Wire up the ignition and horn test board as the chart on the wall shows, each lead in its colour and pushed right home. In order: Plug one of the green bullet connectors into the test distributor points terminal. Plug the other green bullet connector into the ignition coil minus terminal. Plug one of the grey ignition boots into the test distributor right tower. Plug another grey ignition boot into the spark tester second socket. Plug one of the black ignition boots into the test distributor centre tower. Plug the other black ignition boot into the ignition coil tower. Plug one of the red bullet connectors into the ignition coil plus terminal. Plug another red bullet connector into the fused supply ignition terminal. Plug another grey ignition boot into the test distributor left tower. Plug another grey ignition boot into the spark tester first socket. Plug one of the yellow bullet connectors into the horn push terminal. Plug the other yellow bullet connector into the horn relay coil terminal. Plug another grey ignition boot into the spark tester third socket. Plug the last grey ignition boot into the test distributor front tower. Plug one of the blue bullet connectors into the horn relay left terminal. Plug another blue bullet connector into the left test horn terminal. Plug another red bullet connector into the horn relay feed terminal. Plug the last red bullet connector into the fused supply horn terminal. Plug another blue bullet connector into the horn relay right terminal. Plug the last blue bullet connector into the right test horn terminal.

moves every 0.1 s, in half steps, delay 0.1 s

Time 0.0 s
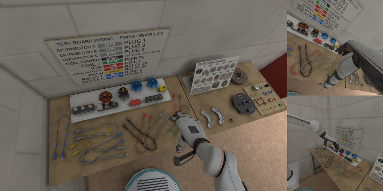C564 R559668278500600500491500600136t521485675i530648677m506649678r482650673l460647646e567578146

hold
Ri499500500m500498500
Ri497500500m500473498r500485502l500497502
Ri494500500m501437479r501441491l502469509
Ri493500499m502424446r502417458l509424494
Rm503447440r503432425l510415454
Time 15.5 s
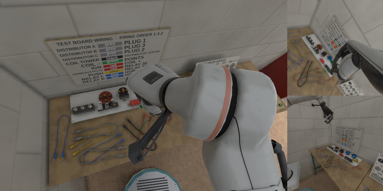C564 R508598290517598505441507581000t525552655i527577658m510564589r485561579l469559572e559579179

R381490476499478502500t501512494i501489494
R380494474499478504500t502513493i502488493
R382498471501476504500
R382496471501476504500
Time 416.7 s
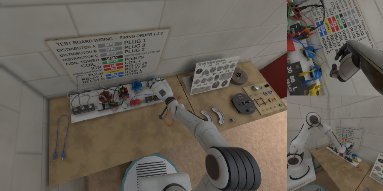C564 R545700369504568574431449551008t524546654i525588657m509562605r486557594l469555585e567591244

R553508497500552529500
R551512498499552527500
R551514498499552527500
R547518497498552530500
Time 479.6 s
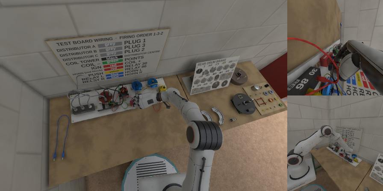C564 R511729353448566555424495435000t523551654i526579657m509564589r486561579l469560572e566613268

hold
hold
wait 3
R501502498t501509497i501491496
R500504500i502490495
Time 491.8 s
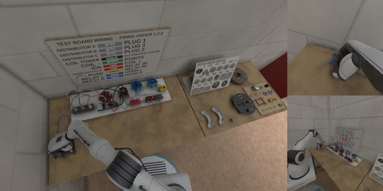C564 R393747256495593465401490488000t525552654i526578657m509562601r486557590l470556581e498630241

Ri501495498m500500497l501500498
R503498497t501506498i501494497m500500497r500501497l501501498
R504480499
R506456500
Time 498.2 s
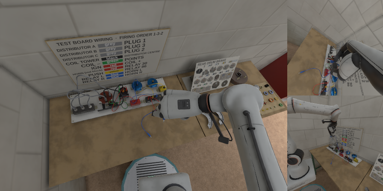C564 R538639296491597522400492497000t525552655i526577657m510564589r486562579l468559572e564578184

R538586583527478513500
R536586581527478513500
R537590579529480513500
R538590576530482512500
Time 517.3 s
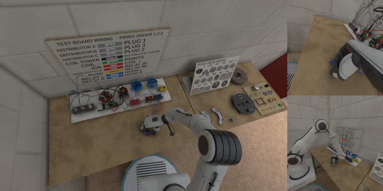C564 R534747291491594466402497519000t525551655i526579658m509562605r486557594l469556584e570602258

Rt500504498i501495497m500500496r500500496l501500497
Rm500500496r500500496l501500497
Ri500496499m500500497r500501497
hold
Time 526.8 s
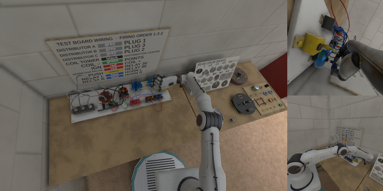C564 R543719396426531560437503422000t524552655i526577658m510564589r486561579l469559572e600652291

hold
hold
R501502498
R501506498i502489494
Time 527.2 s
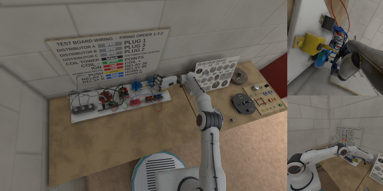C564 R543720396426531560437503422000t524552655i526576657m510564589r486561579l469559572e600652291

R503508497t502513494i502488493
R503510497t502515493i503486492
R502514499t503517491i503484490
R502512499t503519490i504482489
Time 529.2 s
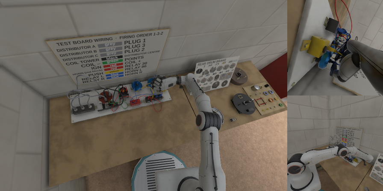C564 R544722396427531561437503422006t525546655i525587656m509561603r486558590l469556580e600653291

R503472495496500495500i500499500m500500502r500500503l500500502
R505466495493500491500t499501500m500500501l500500502
R506462492491500490500l501500502
R509456489491500490500l501500502
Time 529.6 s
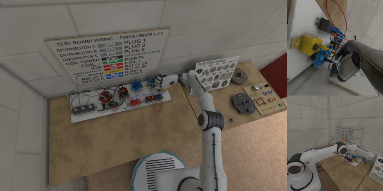C564 R545717396429538559437503422007t524546655i525588657m509561605r486558593l469556583e600648290

R515454485491500490500
R518452482491498490500l500499501
R519452480491498490500
R522454481493500490500
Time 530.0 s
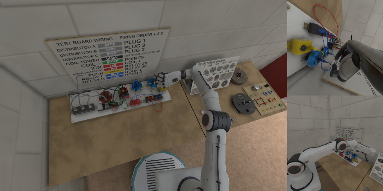C564 R548708392432547556438503422007t524546655i525588657m509561605r486558593l470555584e600638287

R520460482493500491500
R511476488
R503492495
hold
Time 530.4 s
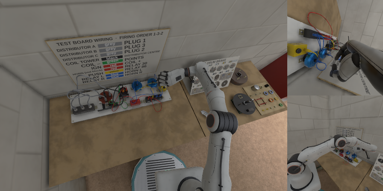C564 R552701390435552555437503422007t524546655i525588657m509561605r486558593l469555585e600631285

hold
hold
R501478498t501498500i500501500
R500458492
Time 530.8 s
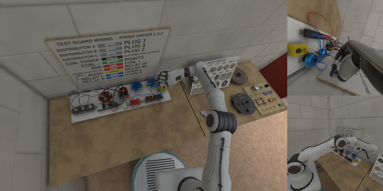C564 R551701390434552554438503422007t524546655i525588657m509561605r486558593l469555585e600631285

R496452466495498497500t500499500
R494460437493498496500
R492470421492498494500
R491480411490498493500
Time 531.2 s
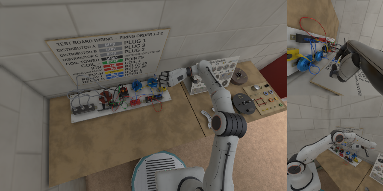C564 R551692381435555553438502422009t524545655i525589657m509561605r486558593l469555585e600621280

R489486403490496493500
R490486399491496492500
R490484393491498492500
R490484391490500493500
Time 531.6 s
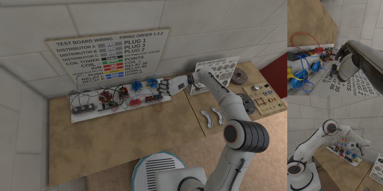C564 R549690360438562549439501421009t524545655i525589657m509561605r486558593l469555585e597603266

R488484387490498493500
R486484387491498492500
R487486389491500492500
R488486393492500494500
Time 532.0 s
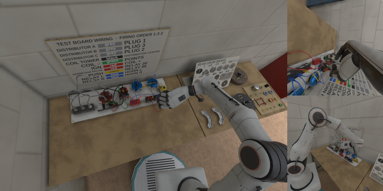C564 R547687336443568547437501422009t524545655i525589657m509561605r486558593l469555585e594589248

R492488415493498496500
R496492443
R499496473
R502498491
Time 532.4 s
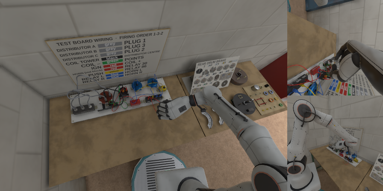C564 R546685320445570545437500422009t524545655i525589657m509561605r486558593l469555585e592582233

hold
hold
R499500498500500500500
hold
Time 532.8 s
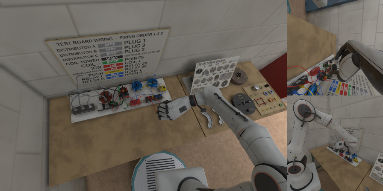C564 R546685320445571544438500422009t524545655i525589657m509561605r486558593l469555585e592582233

hold
hold
R502498499
hold
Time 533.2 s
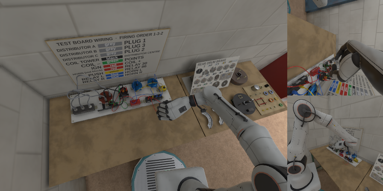C564 R545685320445571544438500422009t524545655i525589657m509561605r486558593l469555585e592582233

hold
hold
hold
hold
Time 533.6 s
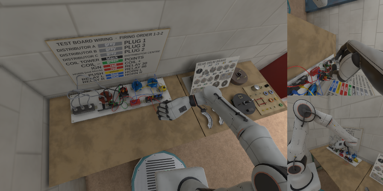C564 R546685320445571544438500422009t524545655i525589657m509561605r486558593l469555585e592582233

done
